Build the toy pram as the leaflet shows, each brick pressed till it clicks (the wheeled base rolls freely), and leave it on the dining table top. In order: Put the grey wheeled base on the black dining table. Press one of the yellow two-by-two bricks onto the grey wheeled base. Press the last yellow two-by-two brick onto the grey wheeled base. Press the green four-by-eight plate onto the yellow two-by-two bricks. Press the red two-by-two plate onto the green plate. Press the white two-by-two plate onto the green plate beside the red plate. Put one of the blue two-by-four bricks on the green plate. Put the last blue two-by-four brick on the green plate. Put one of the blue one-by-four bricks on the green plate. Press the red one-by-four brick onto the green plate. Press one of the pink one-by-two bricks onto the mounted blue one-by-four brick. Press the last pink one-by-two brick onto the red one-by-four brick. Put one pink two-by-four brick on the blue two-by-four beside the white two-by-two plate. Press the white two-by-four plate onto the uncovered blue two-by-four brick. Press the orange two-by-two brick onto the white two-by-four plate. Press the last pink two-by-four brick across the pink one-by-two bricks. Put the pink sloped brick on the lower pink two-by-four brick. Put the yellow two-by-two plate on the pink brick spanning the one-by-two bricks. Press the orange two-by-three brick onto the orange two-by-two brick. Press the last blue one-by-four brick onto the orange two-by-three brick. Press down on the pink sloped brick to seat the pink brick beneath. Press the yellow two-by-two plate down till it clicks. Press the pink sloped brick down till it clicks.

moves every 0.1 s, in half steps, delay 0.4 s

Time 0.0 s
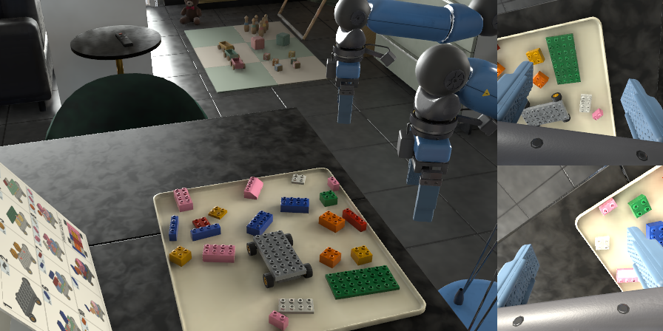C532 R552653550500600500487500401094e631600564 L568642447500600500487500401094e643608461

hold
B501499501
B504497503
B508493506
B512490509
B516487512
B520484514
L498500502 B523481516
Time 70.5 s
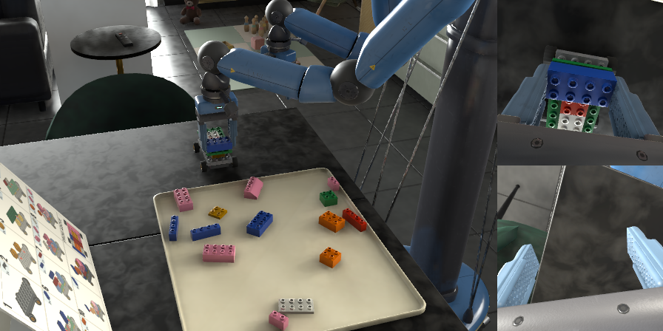C532 R518678633499600500570501428094e593640614 L478681561500600500403500474062e553626533

L508534494
L508528496
L504516499
L502504501
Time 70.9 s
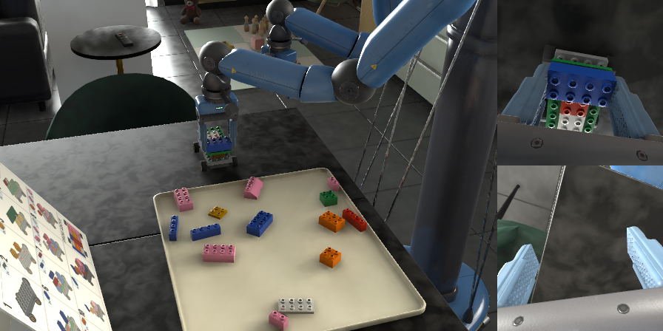C532 R518678633498600500570501428094e594640614 L478682561499600501404499474062e553626533

L500502500
hold
hold
hold
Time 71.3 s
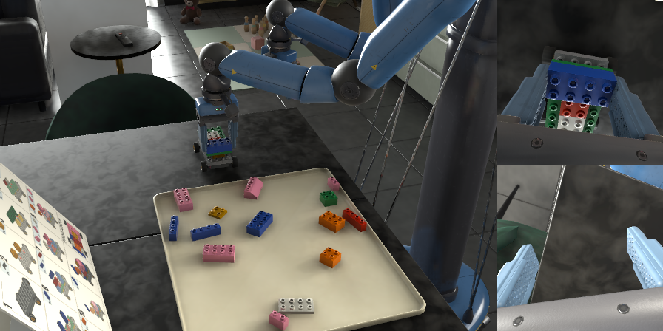C532 R518678633499600500570501428094e594640614 L478682561499600500403499474062e553626533

hold
hold
L502500501498500499510
hold
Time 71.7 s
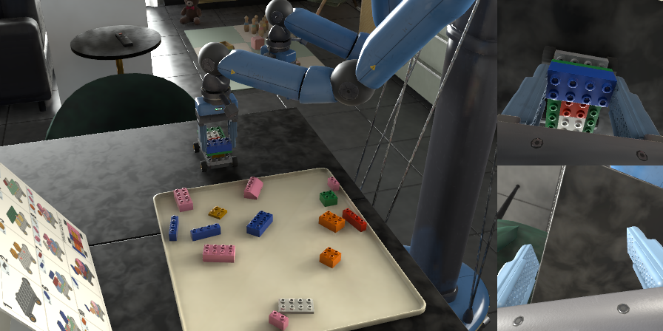C532 R518678633499600500570501428094e593640614 L478682561500600501403500474062e553626533

hold
L500500500
hold
hold
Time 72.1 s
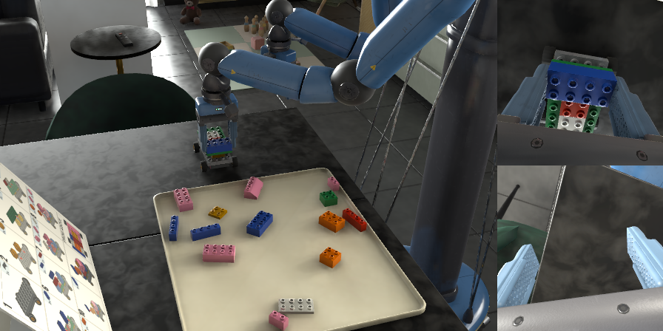C532 R518678633499600500570501428094e593640614 L478682561499600500404499474062e553626533

L500482500
L501464498
L504452489500498500500
L511454474500494500506
L523478442500484500500
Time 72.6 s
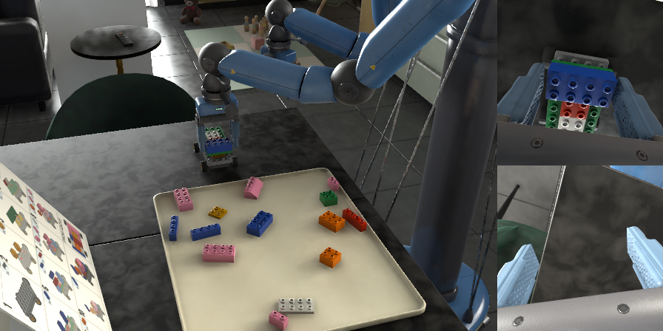C532 R518678633499600500570501428094e593640614 L478682561500600500403500474072e553626533

L536504411501472498500
L543520394501462498500
L544522392500456500500
L543522394500454500500
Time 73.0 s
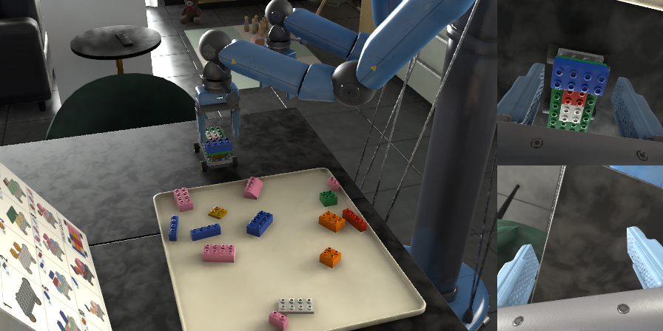C532 R518678633499600500570501428094e593640614 L479673559500600500404500472072e554627532

L543522394500452500500
L544522392498452499500
L543520396498456499500
L537518407498464499500
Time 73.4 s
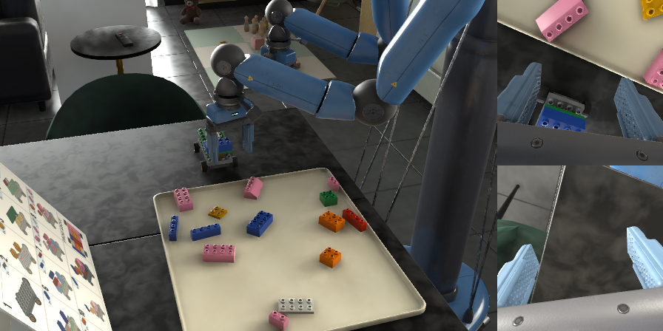C532 R518678633499600500570501428094e593640614 L488676537500600500415500447078e565634522

L533516420498472499500
L524512440500482500500
L515508461500490500500
L506504481
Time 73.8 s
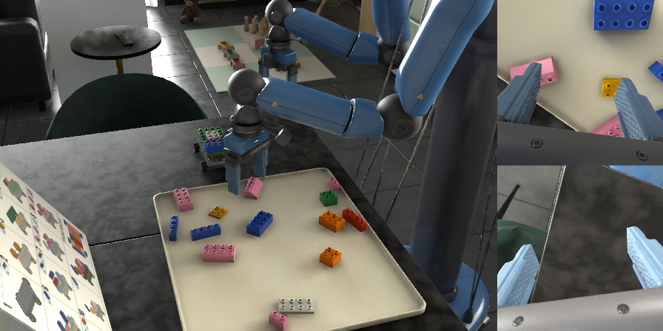C532 R518678633499600500570501428094e593640614 L497680514500600500438500421078e576638514

hold
hold
hold
L500514500
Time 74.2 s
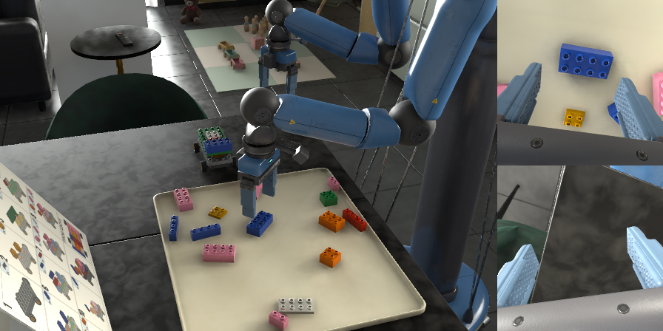C532 R518678633499600500570501428094e593640614 L503683500500600501451500413078e581640512

L501530498
L503542499
L502546501
L500536500
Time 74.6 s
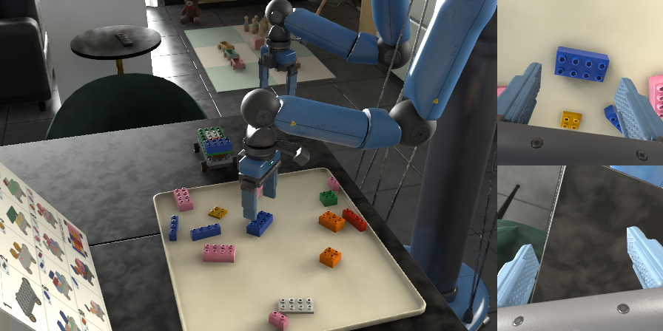C532 R518678633499600500570501428094e594640614 L503683500500600500452500413078e581640511

L500524500498500499460
L500514500498500499460
L500506500500500500460
hold
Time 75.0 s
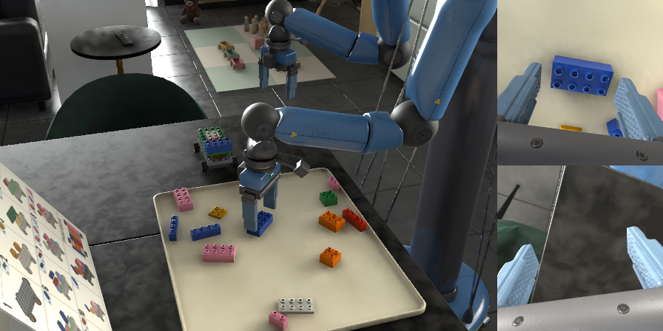C532 R518678633499600500570501428094e594640614 L503692500500600500451500413078e582640512

hold
L500500500500500500460
L500500500500500500490
L500500500500500500490
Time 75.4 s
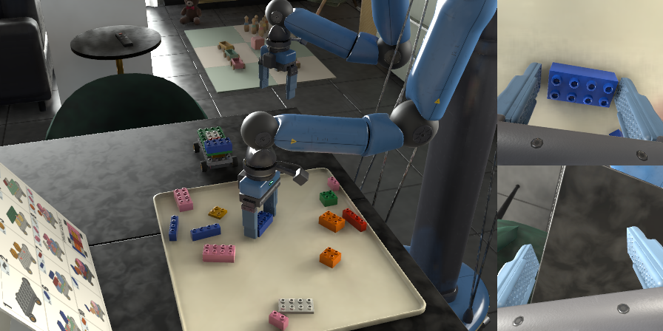C532 R518678633499600500570501428094e594640614 L503695500501600500451500413077e582640512

L500500500500500500490
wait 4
L499484502
L498466506
L492458525500504500500
L482458547500510500500
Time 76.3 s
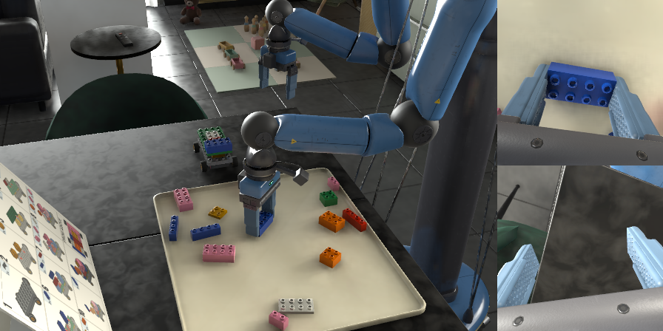C532 R518678633499600500570501428094e593640614 L503695500500600500452500413062e582640512

L472462571500518500500
L466468590500524500500
L462472601503528499500
L460472607503532499500
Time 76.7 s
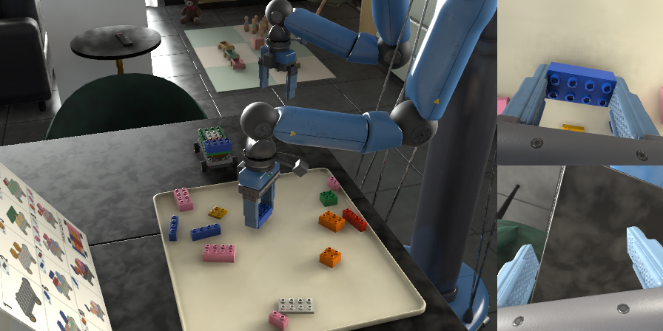C532 R518678633499600500570501428094e593640614 L502690502500600499451500413062e581640512

L460470609502536501500
L462468610502538501500
L462468610502538501500
L460470609500538500500
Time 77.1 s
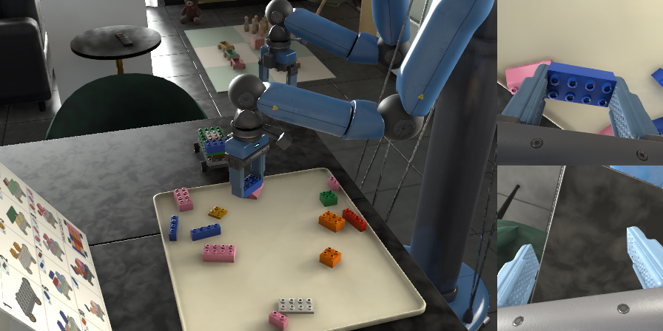C532 R518678633499600500570501428094e594640614 L495682520500600499437500423062e574638516

L460470609500536500500
L460468609502534501500
L460470607502530501500
L461476605502524501500
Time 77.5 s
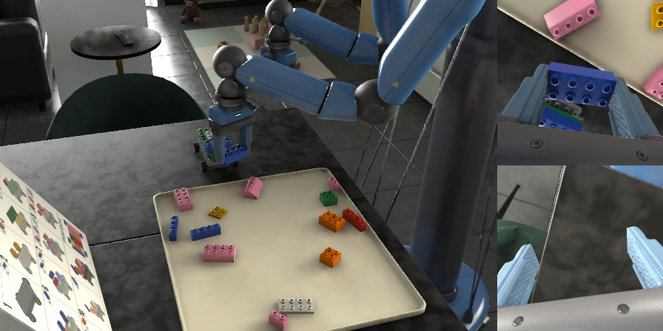C532 R518678633499600500570501428094e594640614 L487676544500600500418500443062e562633525

L468498591502516501500
L474524572
L484544541501502503500
L493550515
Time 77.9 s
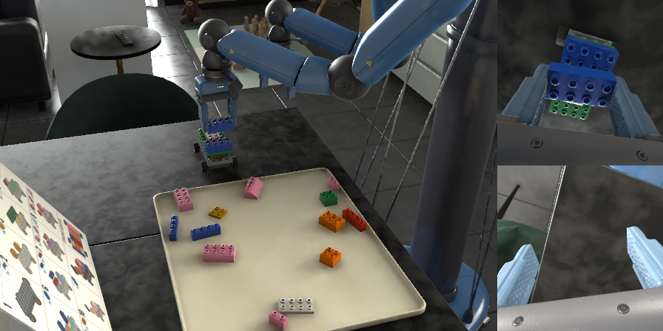C532 R518678633499600500570501428094e594640614 L478669568501600500406500466062e550623537

L499542502
L501526498
L501512498500500500500
hold
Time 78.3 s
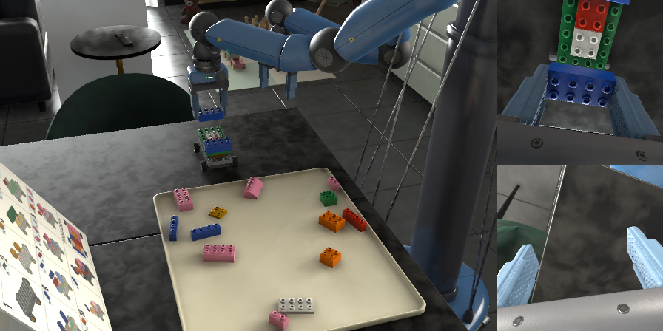C532 R518678633499600500570501428094e594640614 L472673584500600500403500474062e542613546

hold
hold
L500502500
L499504502500498500500
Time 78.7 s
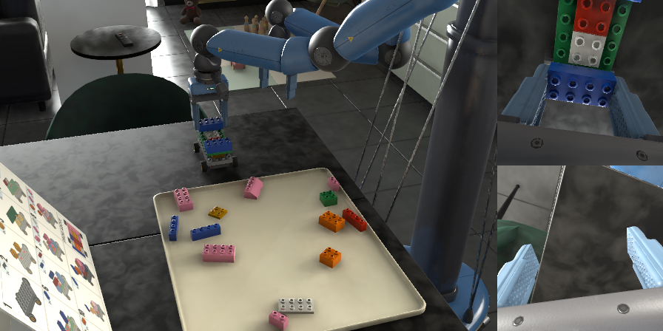C532 R518678633499600500570501428094e594640614 L472680584500600500403500474062e542612547

L500504500
L501504498
L501504498
L501506498
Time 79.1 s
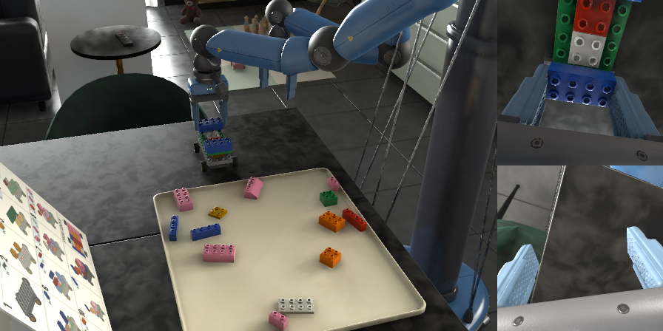C532 R518678633499600500570501428094e593640614 L472680584500600500403500474062e542612547

L503512499
L505520497
L506528496
L508534496
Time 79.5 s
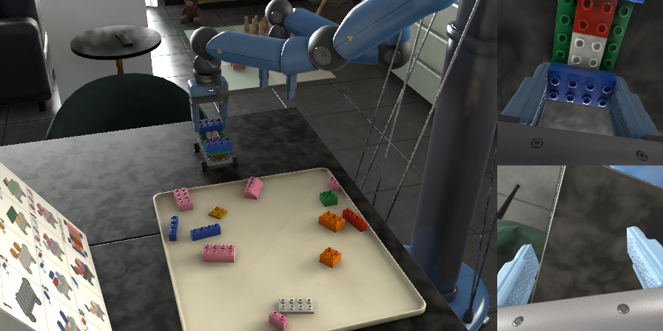C532 R518678633499600500570501428094e593640614 L472681584500600500404500473062e542612547

L508534494
L508528494
L505516497
L503504499
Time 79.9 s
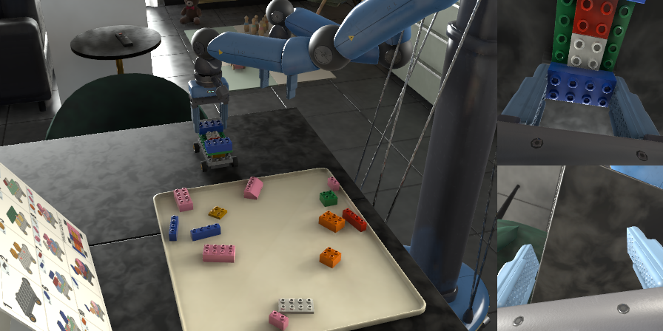C532 R518678633499600500570501428094e594640614 L472681584499600501404499473062e542612547

L501502498
L500500500
hold
hold
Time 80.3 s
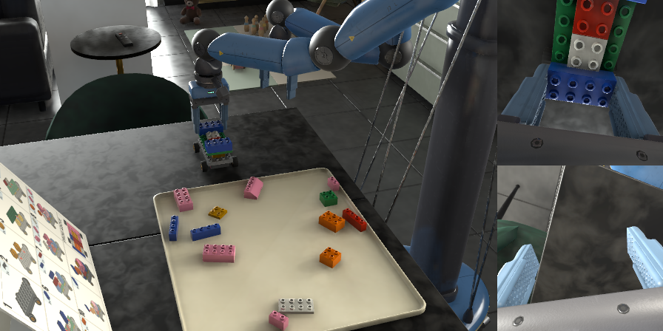C532 R518678633499600500570501428094e594640614 L472682584499600501404499473062e542612546

hold
L503500499501500498510
hold
hold
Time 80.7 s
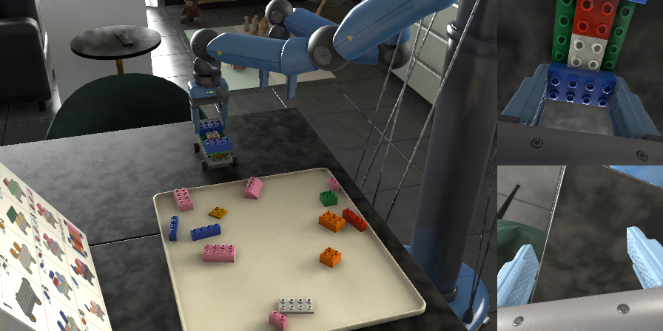C532 R518678633499600500570501428094e593640614 L472682584500600500404500473062e542612547

L502502501
hold
hold
L500496500
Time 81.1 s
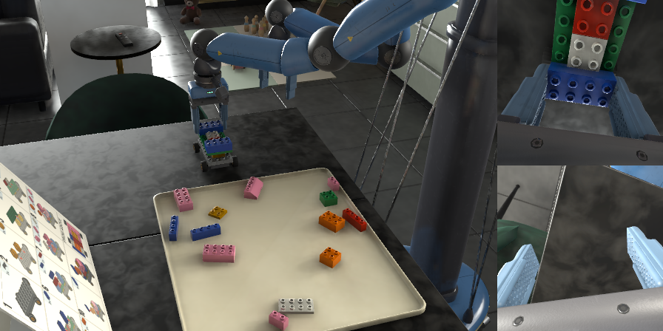C532 R518678633499600500570501428094e593640614 L472682584500600501404500473062e542612546

L500482500
L499464497
L500452487499498502500
L501452471500492500460
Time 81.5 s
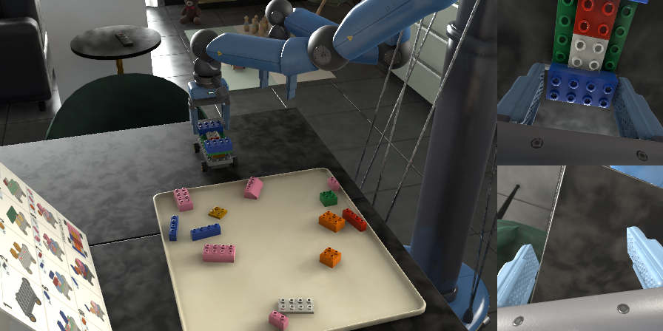C532 R518678633499600500570501428094e593640614 L472682584500600500404500473072e542612547

L502472435500476500460
L501496401498460499460
L503510383498446499500
L504512379500436500470
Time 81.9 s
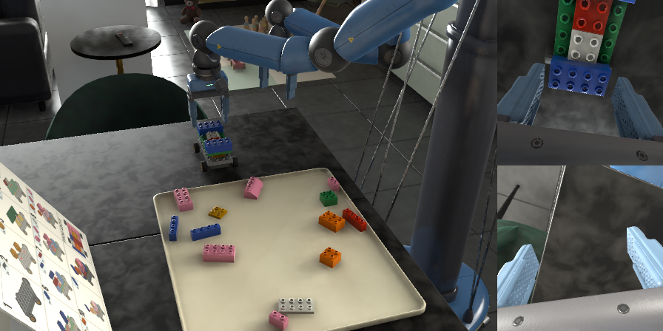C532 R518678633499600500570501428094e593640614 L472675583500600500404500473072e543614546

L503512381500430500500
L503512383501426498500
L503510383500424500500
L503510383498424499500
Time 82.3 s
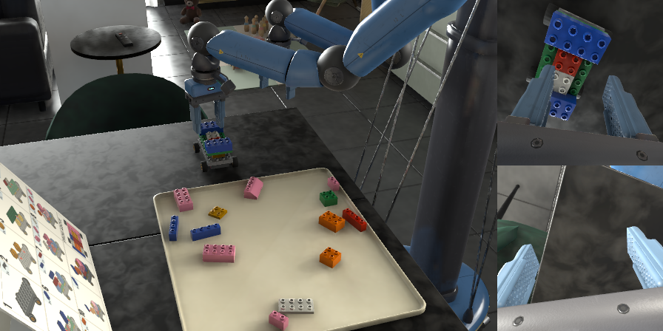C532 R518678633499600500570501428094e593640614 L472673564500600500415500447045e547621536

L503512383498426499500
L503512383500428500500
L503512381500432500500
L502510385498440499500
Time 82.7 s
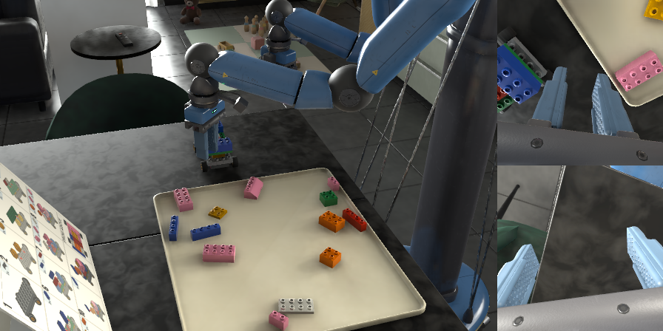C532 R518678633499600500570501428094e593640614 L473675538500600501456500410029e551626524

L501510395498452499500
L502512412500466500500
L502518444500482500500
L502524475
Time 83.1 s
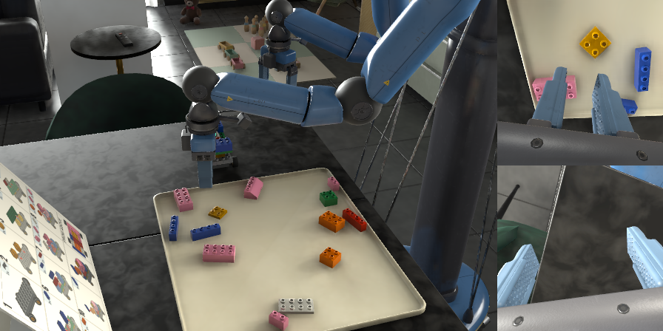C532 R518678633499600500570501428094e593640614 L474678512500600501509501400029e553628514

L500518494
hold
hold
hold
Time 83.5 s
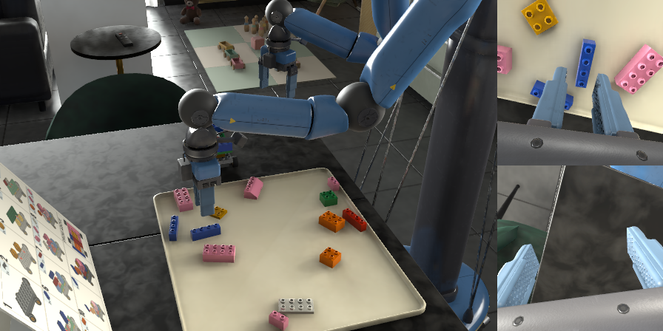C532 R518678633499600500570501428094e593640614 L474681494500600501536501407029e552627506

L500512500500498500500
L500526500
L500536500
L500540500499500502500
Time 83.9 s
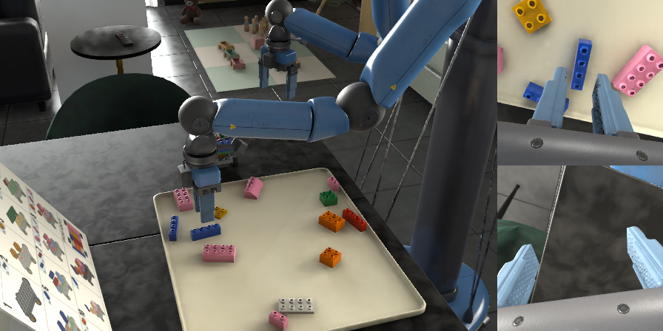C532 R518678633499600500570501428094e594640614 L474683493500600500536500407029e553627506

L500532500
L500522500500500500470
L500510500
L500504500
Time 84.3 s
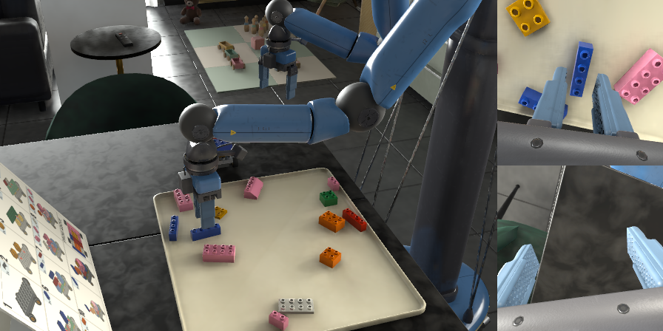C532 R518678633499600500570501428094e594640614 L474688493500600500537500407029e552627506

L500502500
hold
hold
hold
